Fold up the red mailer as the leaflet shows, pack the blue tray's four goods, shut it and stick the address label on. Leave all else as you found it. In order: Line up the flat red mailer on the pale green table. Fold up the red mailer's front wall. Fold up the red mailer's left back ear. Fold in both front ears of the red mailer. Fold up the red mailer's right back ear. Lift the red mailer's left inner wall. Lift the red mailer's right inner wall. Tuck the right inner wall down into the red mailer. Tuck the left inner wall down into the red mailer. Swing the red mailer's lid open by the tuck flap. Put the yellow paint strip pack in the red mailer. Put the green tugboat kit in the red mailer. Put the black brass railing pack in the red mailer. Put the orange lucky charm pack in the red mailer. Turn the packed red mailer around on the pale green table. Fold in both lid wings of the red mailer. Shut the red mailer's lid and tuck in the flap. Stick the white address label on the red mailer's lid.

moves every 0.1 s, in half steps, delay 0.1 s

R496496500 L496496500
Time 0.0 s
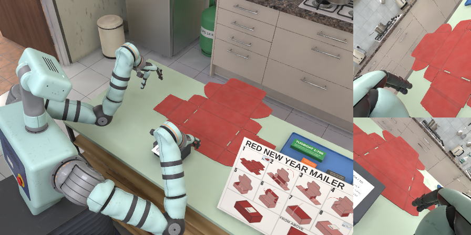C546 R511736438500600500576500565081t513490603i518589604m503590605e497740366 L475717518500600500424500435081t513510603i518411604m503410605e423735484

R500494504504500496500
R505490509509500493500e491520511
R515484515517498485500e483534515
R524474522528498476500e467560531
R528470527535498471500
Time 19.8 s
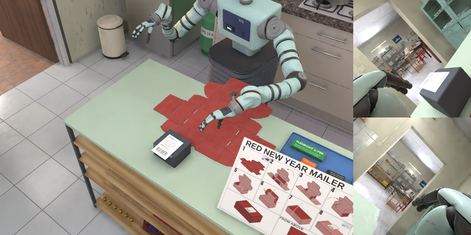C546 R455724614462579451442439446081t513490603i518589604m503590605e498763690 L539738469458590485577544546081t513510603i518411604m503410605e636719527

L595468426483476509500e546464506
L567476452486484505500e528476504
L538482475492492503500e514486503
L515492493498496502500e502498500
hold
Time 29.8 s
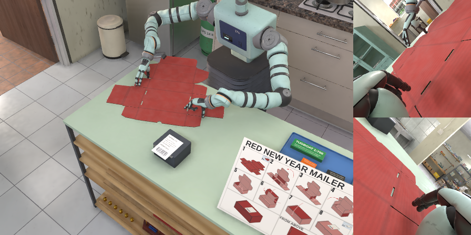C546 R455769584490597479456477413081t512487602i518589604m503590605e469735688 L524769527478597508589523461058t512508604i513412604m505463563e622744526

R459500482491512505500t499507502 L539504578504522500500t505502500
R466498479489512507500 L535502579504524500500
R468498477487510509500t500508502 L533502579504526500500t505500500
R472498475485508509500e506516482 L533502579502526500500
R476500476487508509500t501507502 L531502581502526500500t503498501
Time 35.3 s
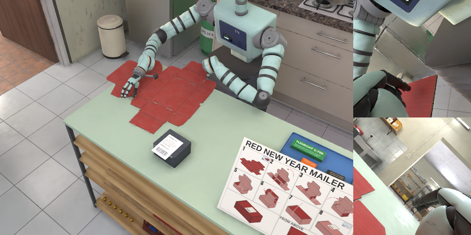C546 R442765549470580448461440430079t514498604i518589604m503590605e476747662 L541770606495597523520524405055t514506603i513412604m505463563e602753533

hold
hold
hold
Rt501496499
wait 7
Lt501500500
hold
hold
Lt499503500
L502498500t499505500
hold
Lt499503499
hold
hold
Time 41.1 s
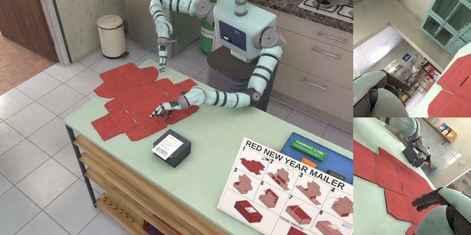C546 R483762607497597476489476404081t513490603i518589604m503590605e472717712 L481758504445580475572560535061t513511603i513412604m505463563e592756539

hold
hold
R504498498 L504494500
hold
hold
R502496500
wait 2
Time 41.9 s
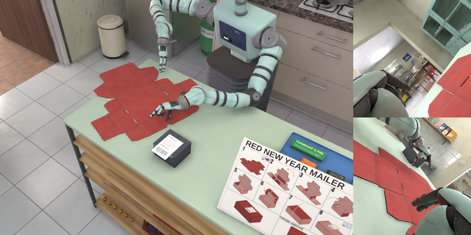C546 R483762606497597476489476404081t513490603i518589604m503590605e472718711 L482758504445580474572560534061t513511603i513412604m505463563e592756539

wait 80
L502496502e498490496
Le508470479
Le515450465
Le513442463
Le509440467
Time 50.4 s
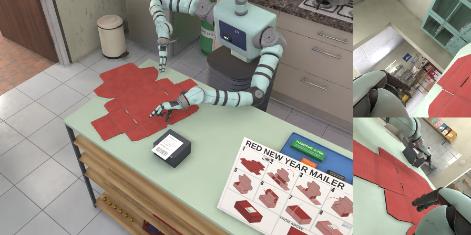C546 R483762606497597476489476404081t513490603i518589604m503590605e472718711 L481758504445580474572561534061t513511603i513412604m505463563e594750535

Le505440470
Le500438476
Le498442482
hold
hold
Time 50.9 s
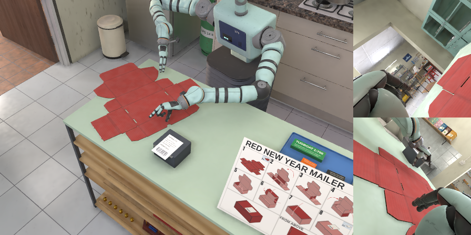C546 R483762606497597476489476404081t513490603i518589604m503590605e472718711 L481758504445580474572561535061t513511603i513412604m505463563e597734528

hold
hold
hold
R491494491498504502500 L511496515500504496500
R478492480494508503500 L521492530501508492500e515476489
R459490464490514505500e490518473 L536488547503514488500e527462484
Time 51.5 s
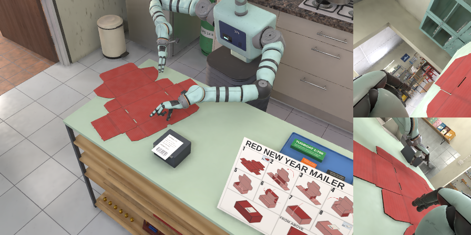C546 R481762605496597475488474404081t513490603i518589604m503590605e472718711 L483758506447581475574559533061t513511603i513412604m505463563e597733527

R442486451487520507500e489528461 L546488566503520484500e536452481
R433484442485522509500 L553488577504524480500
R427484439483524511500 L557490581506524478500
R425482439483526513500 L557496583506526478500
R425482437483526511500 L557504581506526478500
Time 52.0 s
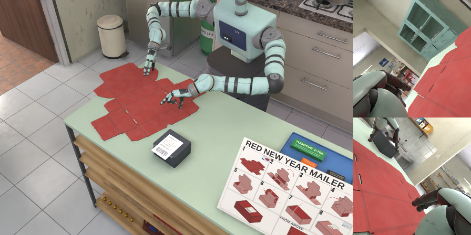C546 R463759590484592465472461412081t513490603i518589604m503590605e469726701 L496756525456589487587545519061t513511603i513412604m505463563e608721522

R425484437483526511500 L557510581506526478500
R425486437483526513500 L555516581506526478500
R427490437483526513500 L550518575506522480500
R427494437481526510500e513540423 L543514562504520482500
R425496437481526510500e517536419 L528508543503514488500
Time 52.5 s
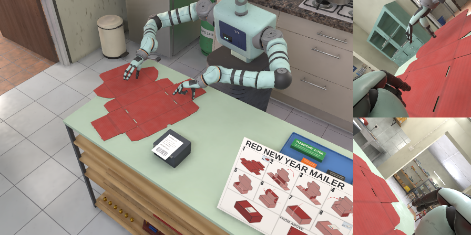C546 R441756572467584457457446427081t513490603i518589604m503590605e469738684 L511761546472596499596528500061t513511603i513412604m505463563e614713521

R425498437481526512500e524534412 L516504524503506494500
R425500437483526513500e529530404
R425498437483526513500e535518397 L504496504500502498500
R429500439483526511500e542506389 L502496502
R437498444483524511500e548488386
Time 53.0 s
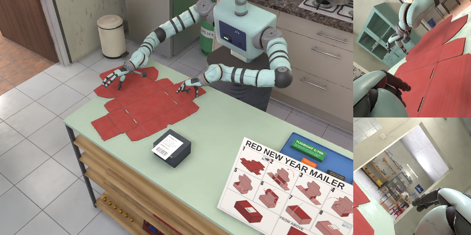C546 R419756554449573455448432449081t513490603i518589604m503590605e475744660 L514762550476597501597524496061t513511603i513412604m505463563e614711521

R456500458487518509500
R474498476493510505500
R489496491498506504500
hold
hold
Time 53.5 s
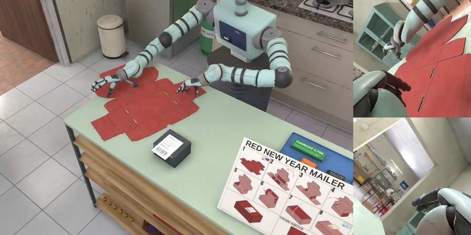C546 R409756546440567456446426460081t513490603i518589604m503590605e484740640 L514762550476597501597524496061t513511603i513412604m505463563e614711521

hold
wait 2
R503494506
R505494509 L500498504
hold
hold
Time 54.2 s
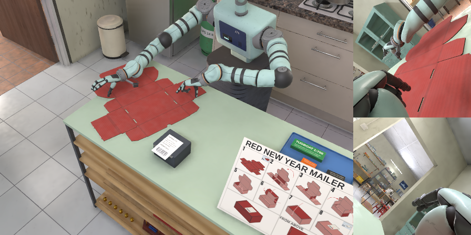C546 R409756546440567456446426460081t513490603i518589604m503590605e484740640 L514762551476597501597524496061t513511603i513412604m505463563e614711521

hold
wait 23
R506502505 L504504500
R505512507 L504512498
R505522507 L502522500
R508528505 L498530502
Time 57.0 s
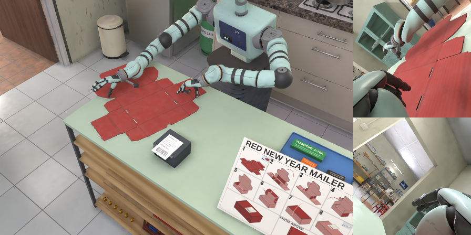C546 R410758546440567456446426460081t513490603i518589604m503590605e484741640 L514764550476597501597524496061t513511603i513412604m505463563e615712521

R511522507 L492524503e486516501
R515510509500498500500 L488514505500498500500e480508502
R515506511 L490504505
R513502509t501495499 L491502505500500500500
Rt501493498 L497500508500502500500t501498501
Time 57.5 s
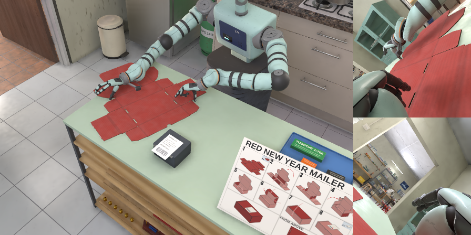C546 R413763547440567456447426460081t512495605i518589604m503590605e485746643 L512769551477597501597523496063t512513602i513412604m505463563e611715521

R506502501t501491497 L504500518500506502500t501496502
R518500498498498500500t502490497 L514500541500512502500t502496502
R531500495498496500500t503489496 L525500562500520500500t504496502
R537500493500494500500t504488496 L527500575500524502500
R537502489500494500500t505488496 L525500581502526502500t506497501
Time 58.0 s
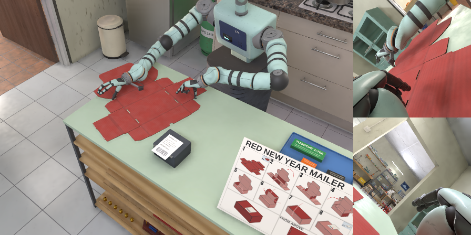C546 R417763546441567454447426459081t510494604i518589604m503590605e485749645 L515769561477597503596523485060t510510603i513412604m505463563e611716521

R537502485500494500500t505488496 L523500582502526500500t506498501
R538504479500494500500t506487496 L521500584502526500500t506498501
R540504475498492500500 L515500584502526502500
R540504475498492500500t507487495 L511500581502526502500t505498501
R534504479498494500500t508487495 L508500567502522500500t504498501
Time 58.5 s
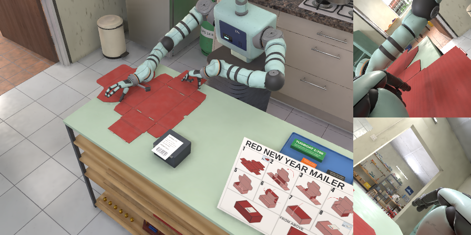C546 R426762542444567451450426455081t510492604i518589604m503590605e486750644 L520769581478597508590523464060t513511603i513412604m505463563e606717522

R528506482498496500500 L504500549502514500500
R517506489t508488495 L502500526502508500500
Rt509488495 Lt502497501
Lt501497501
Rt510488495
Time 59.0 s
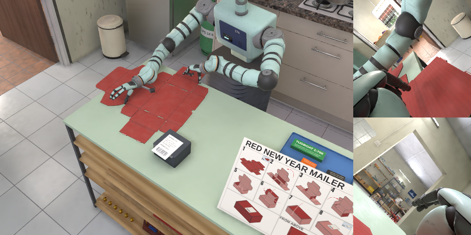C546 R431762538446567449452426454081t510490603i518589604m503590605e488751642 L521769592480597512585523453061t514511603i513412604m505463563e600718524

R502504500 Lt501497501
R498500498t511487495 L502494496500498502500
R494492495 L505486490500496502500t500497501
R496476498500500498500e492480495 L508472483500494502500
R499462508502498498500t506493497e483478509 L504460474500494502500t498500500
R515458535507494495500t498502501e470492540 L494458459499490506500t498502499
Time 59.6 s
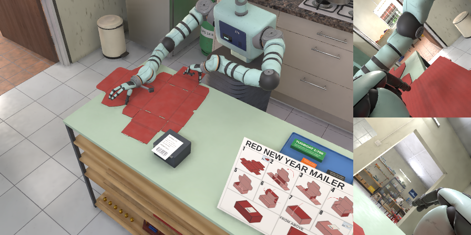C546 R430761537447568450451427453081t519480600i518589604m503590605e487748641 L522766589479597511586524456058t515509604i513412604m505463563e603716523

R535468561513488491500t493508503e460500569 L479462444499486508500
R549482579519482488500t492508503e454498586 L466472427501484510500
R556492587521480486500e456490592 L458480412499480514500
R560500590524478484500t498504501 L456484406499478514500
R562502590526476484500 L454482404499478514500
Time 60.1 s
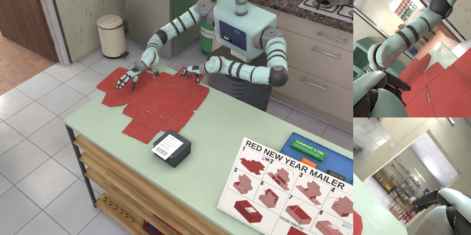C546 R440754553458578453452438439081t513488603i518589604m503590605e476747661 L515758571470595508589531468060t513510603i513412604m505463563e610710522

R562506590526478484500 L456480406499478516500e502504500
R560512590524478484500 L456482406499478516500
R558516590524478482500 L456486406499476516500
R558518588526478482500 L454492406499474516500
R553516579524480484500 L454498406498472518500
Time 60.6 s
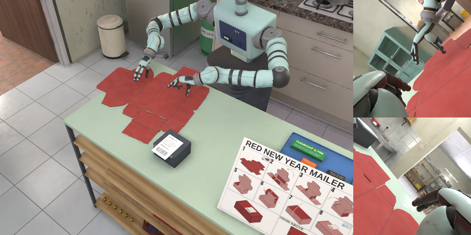C546 R457757578479591465459459418081t513490603i518589604m503590605e470740685 L501753544456590500589543486060t513511603i513412604m505463563e611712521

R546514568519484488500 L454502404498468522500
R532508545513488491500 L454506406498466522500
R516504524507494493500 L456508406498466522500
R507500511 L454508406498466524500
L454510406498466524500
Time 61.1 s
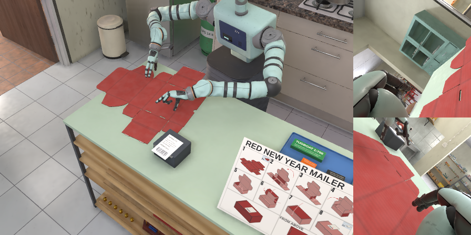C546 R468761593492597477467475409081t513490603i518589604m503590605e470733698 L486754515442580483579560513060t513511603i513412604m505463563e603732525

L458510410498466522500
L461508418498470520500
L471506439499476516500
L483504464499484510500
L493502483
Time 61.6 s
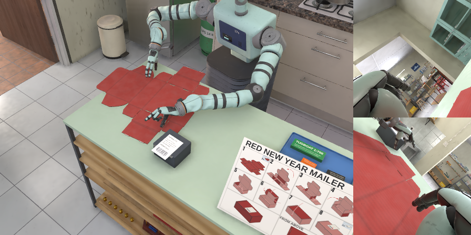C546 R468761593492597477467476409081t513490603i518589604m503590605e470733698 L476756493436570469563572530060t513511603i513412604m505463563e591743533

L498498498498496502500
hold
L502496502
hold
hold
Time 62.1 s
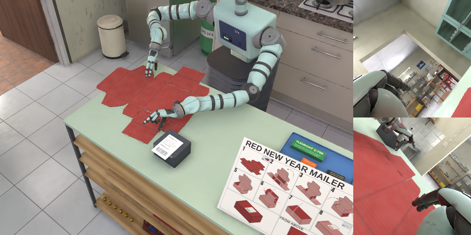C546 R468761594492597477467476409081t513490603i518589604m503590605e470733698 L475757491436568466561573532060t513511603i513412604m505463563e588745536

R500498498 L504496500
hold
hold
R502498500
L504496502
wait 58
R500502498 L512500499502498498500
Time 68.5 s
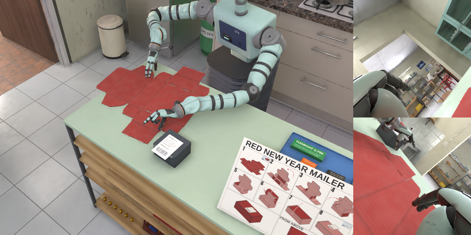C546 R468762593492597477467476409081t513490603i518589604m503590605e470733698 L475757491436568466561573532060t513511603i513412604m505463563e588745536

R500510496 L520508498504498496500
R502520496 L518520500502498496500
R502528498 L510528503
R500526496 L503526508500502498500
R499516492 L499520512
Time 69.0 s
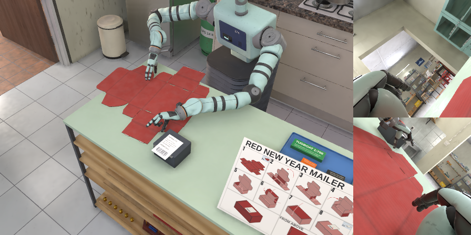C546 R468766592492597477467476409081t513490603i518589604m503590605e470736697 L478761491438570466562571534060t513511603i513412604m505463563e590747536

R497506488 L499510514502502498500
R497502486 L497508514
R497500490 L497506508t504505499
R498500498 L501504506500500498500t505506499
R503500510500500502500 L519506516505500492500t507507498e520490484
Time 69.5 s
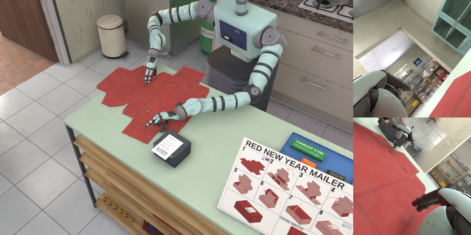C546 R467769590492597477467476409081t513488603i518589604m503590605e470738694 L477763494439572468564570533055t509506604i513412604m505463563e590748536

R506500523 L536506529509500487500t507510497e539486473
R507500533t499500500 L553506537512500479500t506512496e549484472
R503500534 L563508542514500475500t504513496e551480472
R492500523498502500500t499498499 L569510542514498473500t502513495
R481500510498506500500 L571512538514500473500t500512495
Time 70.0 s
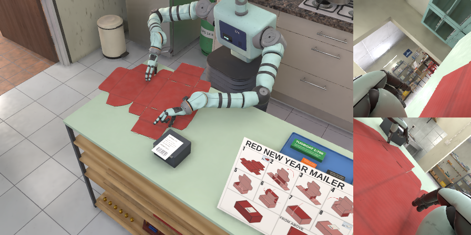C546 R467769595492597478467476409081t513491603i518589604m503590605e471736700 L488765501450583474573556538056t516506604i513412604m505463563e601744529

R468502497500510500500t499499499 L571514534514502473500t499510496
R459500484500512502500 L571514532514506473500t497508496
R452500472500514502500t499503500 L571512534514510475500t501507497
R451500460498514502500t499505501 L569510536512512477500t502504498
R450498451496514504500t499507502 L565504538507512485500t502501500
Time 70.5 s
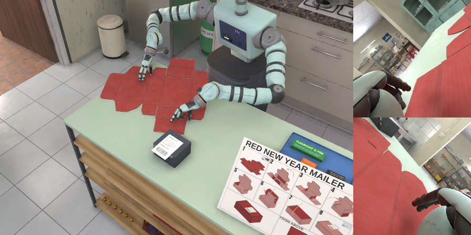C546 R458769593490597479459477412081t514488602i518589604m503590605e470737697 L508768512471595486585532541065t513515600i513412604m505463563e615737524

R451498443493514505500t499507502 L559500535505512490500t498499500e549474492
R455494438485514509500t499507502 L551498531502510496500t501498501
R460492434479514514500 L544498526502510498500t500498501
R466492431476510516500t500505501 L538498525502508498500t501497502
R472492429474504516500t501504501e515530445 L532498527500508500500t500497502
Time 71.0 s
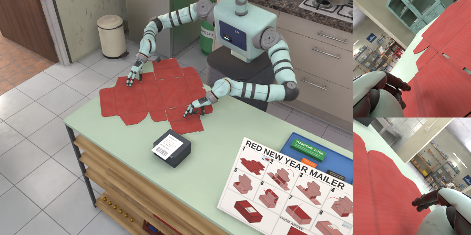C546 R445767577483595473450468420081t512491603i518589604m503590605e471742682 L523769520477597491591524533064t515514601i513412604m505463563e628731522

R476494428472500518500t501502500e517526445 L528498529500508500500t500497501
R479494426472498518500t502502500 L523498532502510498500t501498501
R483494424474494516500 L519500534502510500500t503499500
R486496427474494516500t503501501 L515500535500510500500t501500500
R491496441479496514500 L511500529500510500500t503500500
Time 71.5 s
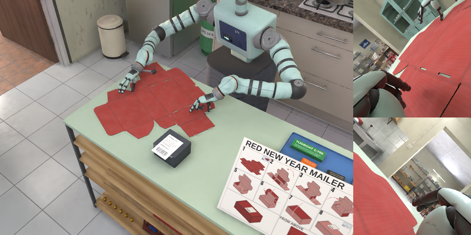C546 R438765557471583453456445429081t511494603i518589604m503590605e475747666 L530769528477597494594524526060t514510603i513412604m505463563e635729523

R494498457485496511500 L506500521500508500500t501501500
R496500478490498505500t503499500 L501500512t502501500
hold
Rt503497499 Lt503501499
hold
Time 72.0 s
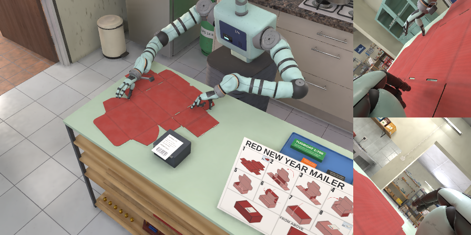C546 R436764547467576443462434434080t513497604i518589604m503590605e479750658 L532769533477597495595524520060t513510603i513412604m505463563e636728523

Lt503501499
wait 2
L500498502t500500499
Lt502500500
Rt503497500
Lt502499500
Lt501498500
Lt498497500
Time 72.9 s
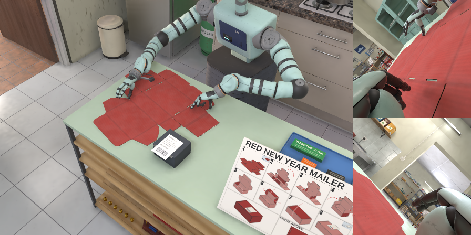C546 R436764547467575443463434435080t513497604i518589604m503590605e479750658 L532769533477597495595524520061t515511602i513412604m505463563e636729523

Rt504497499 Lt502498501
Lt502498501
Lt502497501
hold
Lt500497501
Lt499497500
Lt502498500
Lt502498500
Lt502498501
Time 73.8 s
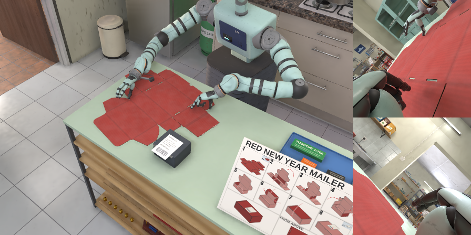C546 R436764547467575443463434435080t514497603i518589604m503590605e479750658 L532769533477597495595524520058t514508602i513412604m505463563e636729523

Lt501498501
Lt499497501
Lt502498500
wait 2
Lt499498500
Lt502499501
R502492500 L500492502t502499501
R502482500 L500482502t501498503i500502501
R512470503500500498500 L504470502500506500500t499493501i500507500
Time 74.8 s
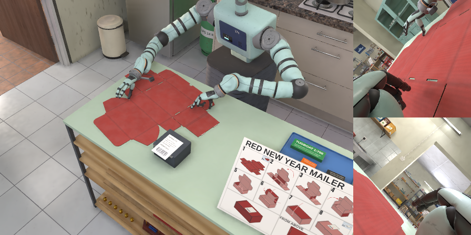C546 R436764546467575443463434435081t515495603i518589604m503590605e478750658 L531768533477597495595524521057t516508603i513412604m505463563e636728523

R527464510506498499500t499497501 L512464505500516500500t498487494i500512494
R551472519512496495500t497495500 L519474510500530500500t498488489i500512489
R572488525517492491500t496496500 L525486514500544500500t498490487i500511487
R586498526521490492500 L531494515500552500500t499495496i500503498
R594502526523490490500e491486511 L531496513502554500500t500490498i501509498m500500498
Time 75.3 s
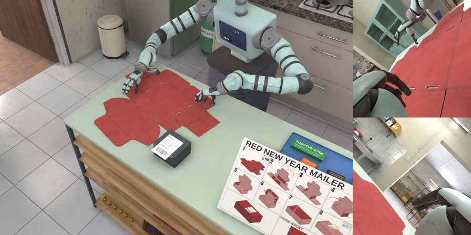C546 R447758550471581448463441429081t514490603i518589604m503590605e476747662 L535763535476597500597524499034t514493595i513429595m505463563e641720523

R596502529525490490500 L525496512502548500500t500500498i500502497m501500500
R596502529525490490500 L519496512502538500500t500497500i500505499m500500499
R596502529525490490500 L511498507500524500500t499505499i499497498m500500501
R596502529525490488500 L506498505t500501498
R596502529525490488500 Li500498498
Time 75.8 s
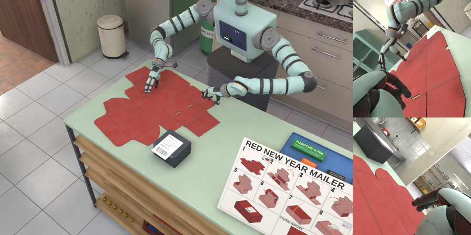C546 R473760557482592465465461415081t513489603i518589604m503590605e474745664 L541762538478597509590524463027t513488593i513435593m505463562e644719524

R596502529525490490500
R598502529525490490500
R598502527525490490500
R594502526525490490500
R588502526525492490500
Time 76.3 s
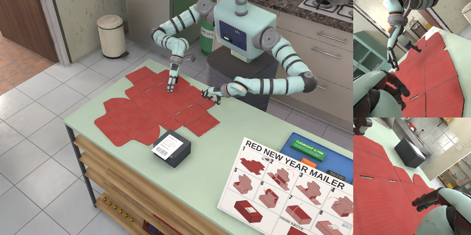C546 R502761566494599488472486405081t513490603i518589604m503590605e476741655 L541762538478597509589524462029t513489591i513433591m505463563e644719524

R568500520519494492500
R545500514513496493500
R525498510
R510498505502498498500
hold
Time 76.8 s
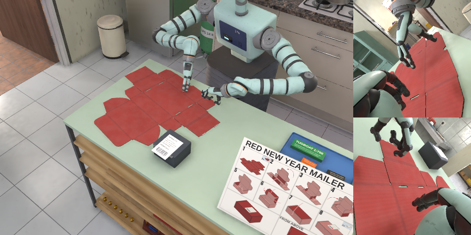C546 R516762570500600500475500403081t513490603i518589604m503590605e478739649 L541762538478597509589524462029t513489591i513433591m505463563e644719524

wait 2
R500496504
L500498502
L500498504
L500498504
hold
